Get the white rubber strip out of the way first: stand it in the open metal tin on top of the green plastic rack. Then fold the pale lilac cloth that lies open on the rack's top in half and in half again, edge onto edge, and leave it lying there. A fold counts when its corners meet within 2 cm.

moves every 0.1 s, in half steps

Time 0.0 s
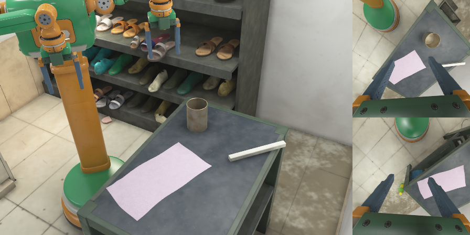C537 R406643478500600500597500523080e355589477 L482635512499600501597500523080e480581562

R496500502 L496500502
R499500503
R506502511504504495500
R518504522512510489500e502504499
R533506537521518484500e504504500
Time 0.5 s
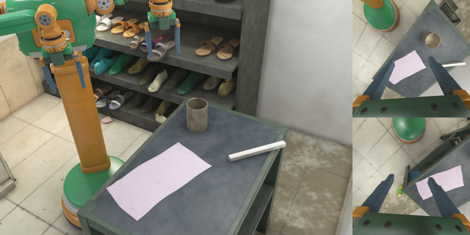C537 R408643479503600503598496520080e355590477 L482635512499600501597500523080e480581562

R549506551530526480500e505500502
R565500563539536475500e503504501
R579488569548546470500e502508499
R593474569558558469500e502510499
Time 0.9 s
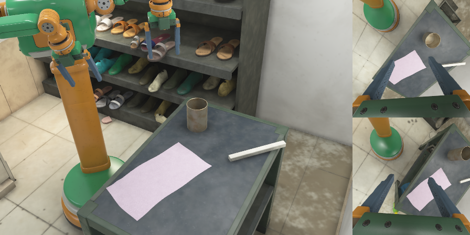C537 R422643491523594526597478492080e356590477 L482635512499600501597500523080e480581562

R604458560569570468500e504510498
R615442541579580470500e499512498
R621426511587590472500e504516498
R622418470594600473500e504514498
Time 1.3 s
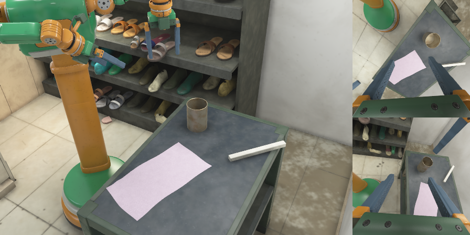C537 R445633499561565545571482432080e357592477 L482635512499600501597500523080e480581562

R614418424601608476500e502512499
R596426377608614477500e502514499
R572438340619620478500
R545452316641624475500
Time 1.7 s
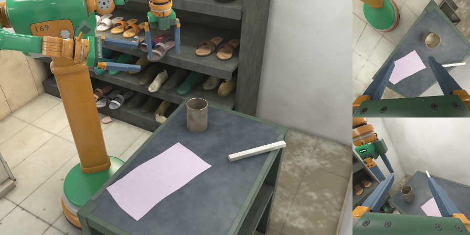C537 R466617477595526515503543410080e358595477 L482635512499600501597500523080e480582562

R515470311666624467500
R487506326679620457500e525536505
R464552359680612455500e525534509
R443592397672608457500e531534511
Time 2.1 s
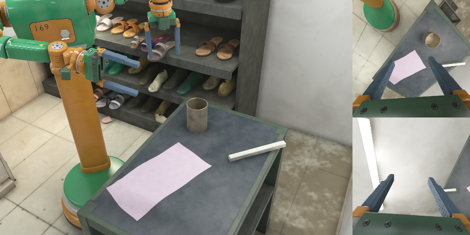C537 R466616445591517462484599505080e362601478 L482635512499600501597500523080e480581562

R426620433661608462500e529528512
R415626468643604472500e524524512
R409612494619594485500e516514509
R411584511594576498500e513508507
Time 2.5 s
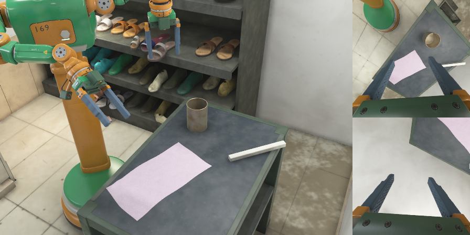C537 R449642432557559442550532581080e366606480 L482635512499600501597500523080e480582562

R420558520573556505500e506504503
R432536525557538509500e505502502
R445522525543526509500
R461514521531516506500
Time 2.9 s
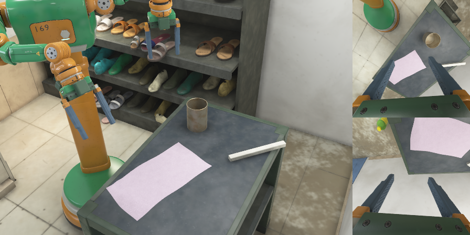C537 R436651436538583458573501568080e365607480 L482635512499600501597500523080e480582562

R476508515518508504500
hold
R493500504
hold
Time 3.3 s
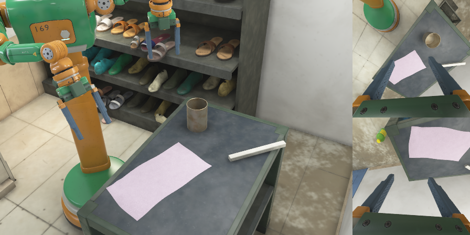C537 R433652438535586464575497566080e365606480 L482635512499600501597500523080e480582562

hold
hold
hold
R497498504
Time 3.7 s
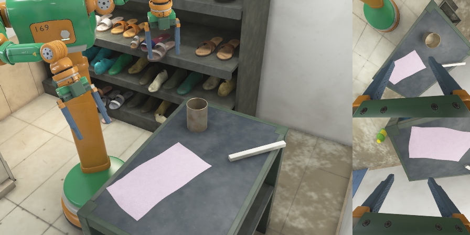C537 R433652438535586464575497566080e365606480 L482635512499600501597500523080e480582562

R496498505
hold
hold
hold
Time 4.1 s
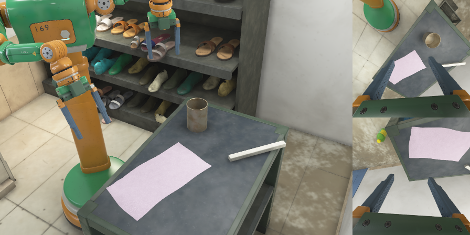C537 R433652438535586464575497566080e364606479 L482635512499600501597500523080e480582562

hold
L504500498497502499500
L512504493492504502500
L524510485486506503500
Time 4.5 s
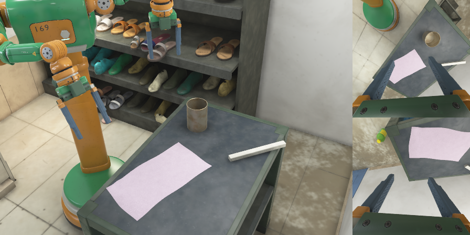C537 R433652438535586464575497566080e365606479 L483635511499600499598502521080e481583563

L535516477481510503500
L548522470479516502500
L556528466475522500500e512542496
L563538460475528495500e514552488
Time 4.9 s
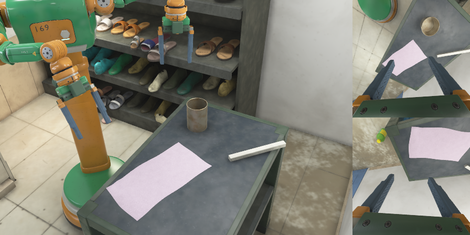C537 R433652438535586464575497566080e364606479 L493640505495599484599507510080e482590563

L563546453477534490500e514554479
L563550448481540481500e512550467
L563550444486546473500e510548459
L561546440491550466500e508546446
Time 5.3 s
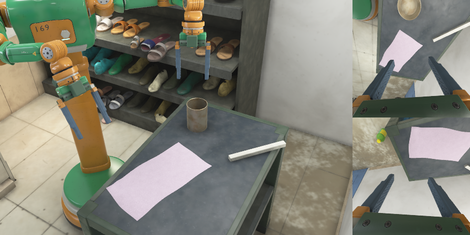C537 R433652438535586464575497566080e364606479 L506650494497596472598497481080e485601557

L560538439496556459500e504532439
L564524441502560449500e501512438
Re505502502 L571504447509560443500e497490438
L573486455514558441500e496480441
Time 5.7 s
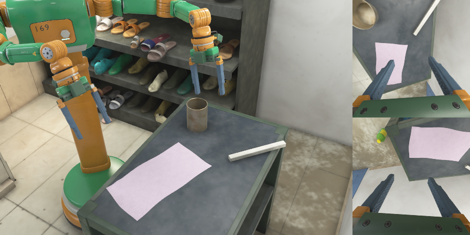C537 R433652438535586464575497566080e364606479 L520656482514595471577471443080e485604544

Re505500502 L574468465518554441500e492476446
L570456474522548443500e488478452
L565448482520538449500e488480461
L550448487516528458500e490478473
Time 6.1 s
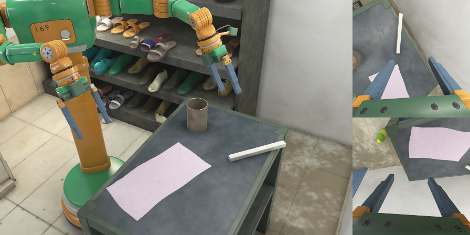C537 R433652438535586464575497566080e364606479 L535649475540588475538459417080e483599534

L536458495513518468500
L520472499508510480500
L507488501503504492500
hold
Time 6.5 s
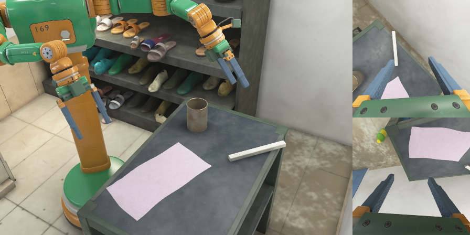C537 R433652438535586464575497566080e364606479 L540643474550583476524460412080e482597532

hold
hold
hold
hold
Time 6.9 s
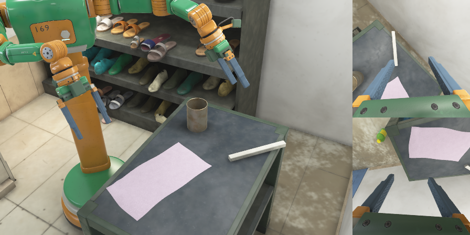C537 R433652438535586464575497566080e364606479 L540643474550583476524460412080e482597532

L493498504
L491498505
hold
L496498505
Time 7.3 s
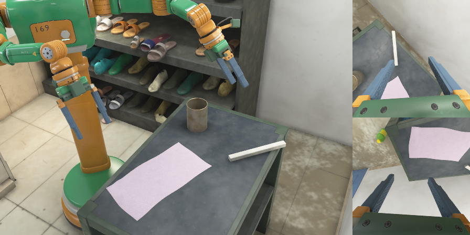C537 R433652438535586464575497566080e364606479 L540643474550583476524459412080e482597533

hold
hold
R496502502 L496502502
R497510504e508512503 L496510502e498510496
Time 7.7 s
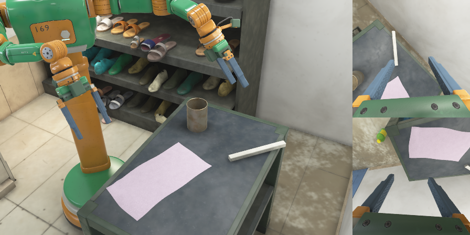C537 R433652438535586464575497566080e364607479 L540643475550583476524460412080e482597533

R497522504e508524503 L495520503e498522496
R496532502e505532502 L496532505e498536496
R496542502e505540502 L497540504e498544496
R496550502e506546503 L496550502e498544496
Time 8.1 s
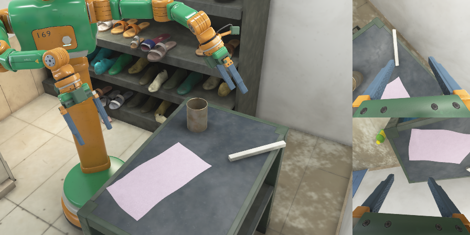C537 R433659438535586464575497566080e365613479 L540649475550583476524459412080e482603533

R497542504500500500500e506538503 L496542502e498536496
R495532503e505532502 L496532502e497534495
R495530503e505530502 L496528505e497530495
R496534502e505532502 L495532503e498534496
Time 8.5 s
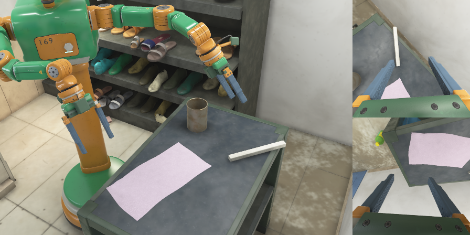C537 R433667438535587464575497566080e364621480 L540658475550583476524460412080e482610533

R496532502e505532502 L496530502e497536495
R496532502e505534502 L496532502e498534496
R497530504e505532502 L495532503e498532496
R497534504e505536502 L496532502e498536496
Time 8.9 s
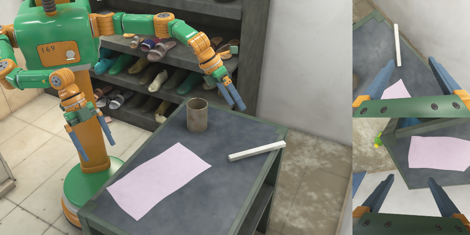C537 R433674438535587464575497566080e365628480 L539665475550583476524460412080e483617533

R496532502e505534502 L497530504e497536495
R496538502e505538502 L497536504e498538496
R496536502e505536502 L496536502e498538496
R497532504e505532502 L496532502e498536496
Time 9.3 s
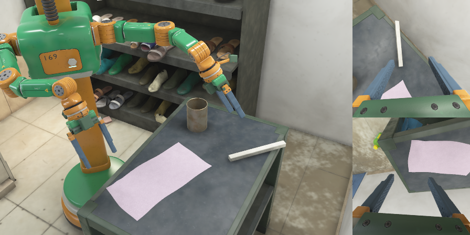C537 R433682438535587464575497566080e365635480 L540672475550583476524459412080e482625533

R497528504e505528502 L496528502e497532495
R496528502e505530502 L495528503e498530496
R496532502e505532502 L495532503e498532496
R496532502e504532500 L496530502e498534496
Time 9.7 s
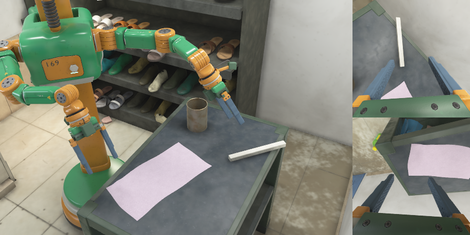C537 R433688438535587464575497566080e365642480 L539679475550583476524459412080e483631533

R496534502e505536502 L497534504e497538495
R496536502e505538502 L497536504e498540496
R497538504e505538502 L496536502e498538496
R497536504e505534502 L496534502e497536495
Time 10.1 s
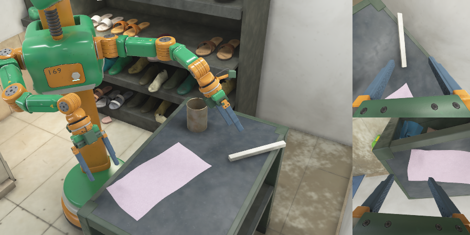C537 R433696438535587464575497566080e365650480 L540686475550583476524460412080e482639533

R496534502e505534502 L496534502e497536495
R496532502e505534502 L496532502e497536495
R496532502e505534502 L496532502e497536495
R496530502e504530500 L496528502e497534495
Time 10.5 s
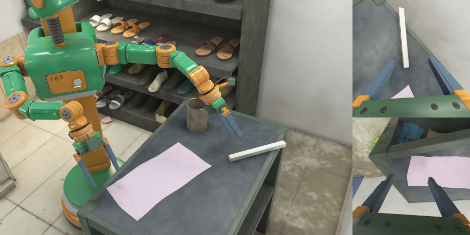C537 R433703438535587464575497566080e365657480 L539693475550583476524460412080e482646533

R496522502e504528500 L496522502e497532495
R497512504 L496510502
hold
hold
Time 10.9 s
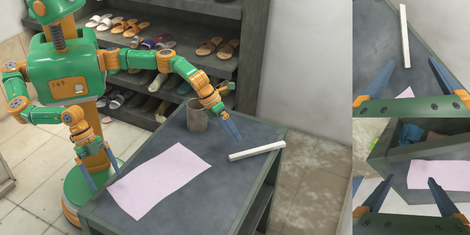C537 R433706438535586464575497566080e364661479 L539696475550583476524460412080e482650533

L497500504
R498500501
L498500501500500500460
L496514500500500500460
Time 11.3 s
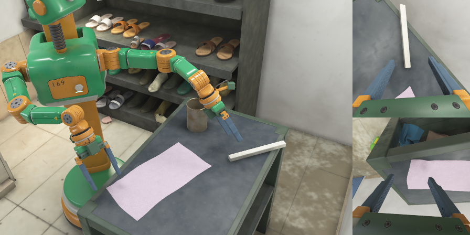C537 R433706438535587464575497566080e365660480 L540696475550583476524460412070e482650533

L493534495499500498464
L498548492
L507552492
L511550494
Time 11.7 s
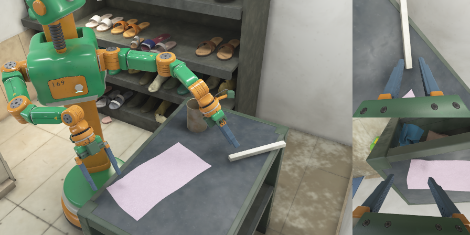C537 R433706438535587464575497566080e365660480 L540705473551583476524459412034e482654531

L509546495
L505540497
L502536499
L498524501
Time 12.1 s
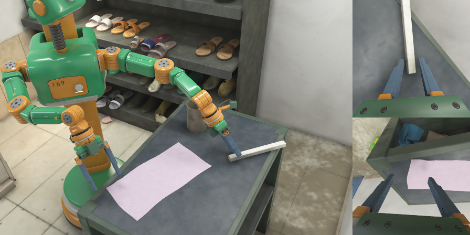C537 R433706438535587464575497566080e365660480 L542714472551583475524459412034e480658527

L496510502
hold
hold
hold
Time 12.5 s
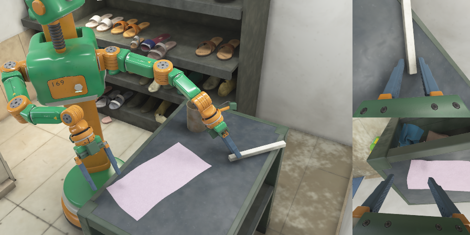C537 R432706438535586464575497566080e365660480 L542715472551582475523459412033e480659526

hold
L496504502
L496502502
hold
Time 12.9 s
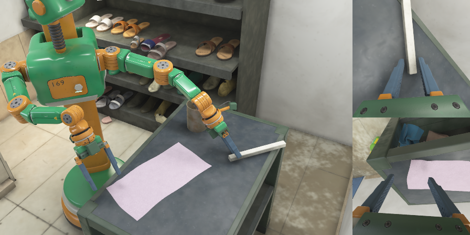C537 R432706438535587464575497566080e365660480 L542715472551582475523459412033e479659526

hold
L496500502
hold
hold
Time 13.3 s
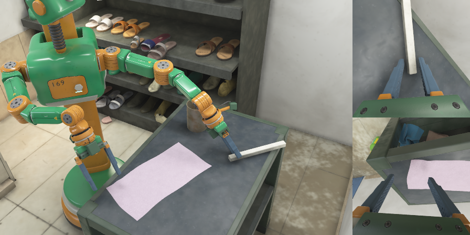C537 R433706438535586464575497566080e365660480 L542715472551582475524459412033e480659526

hold
L496502502
hold
hold
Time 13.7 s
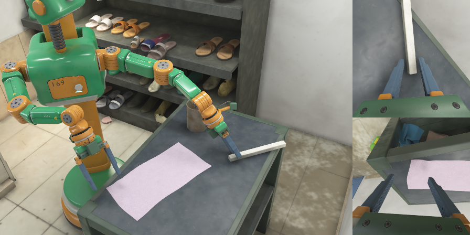C537 R432706438535586464575497566080e365660480 L542715472551582475524459412033e479659526

L496502502501498502467
hold
hold
hold
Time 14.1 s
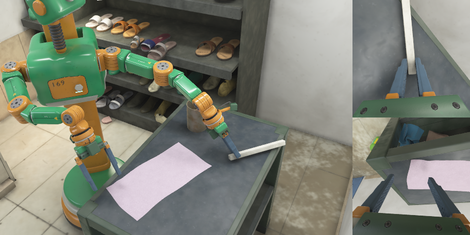C537 R433706438535587464575497566080e365660480 L542716472550583476525460412017e479659525

hold
hold
hold
hold
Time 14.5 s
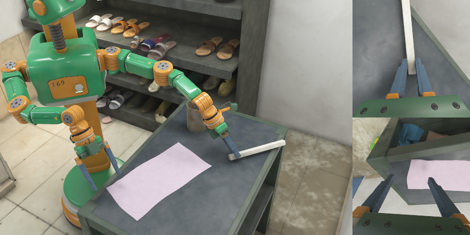C537 R433706438535587464575497566080e365660480 L542716472550583476525460412017e479659525

Le500514504
Le497520504
hold
L498500505499500498500e498522501
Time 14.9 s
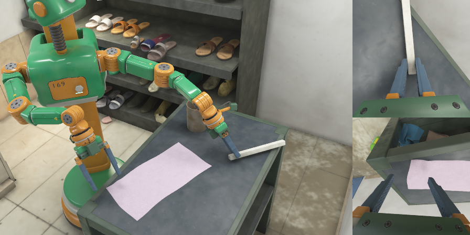C537 R433706438535587464575497566080e365661480 L542716472550583476525460412017e479661526

L496498502e495520498
Le494518494
L494492501498498501500
L486474496491490505500
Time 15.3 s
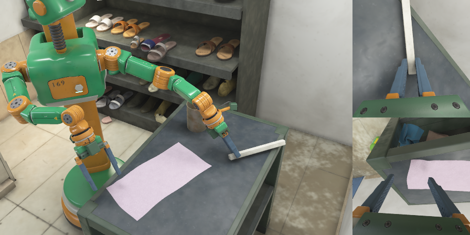C537 R433706438535587464575497566080e365661480 L542715472550583476525459412017e479664526

L481452490485484510500
L476436488480478513500
L475430486476476515500
L477428487476476515500
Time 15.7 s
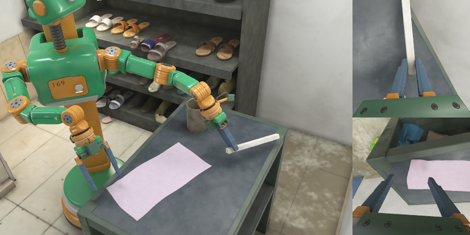C537 R433706438535587464575497566080e365661480 L538704469547584472541451423017e480660527

L479428491476476515500
L481428494476474515500
L485426497476474515500
L487426500476474515500
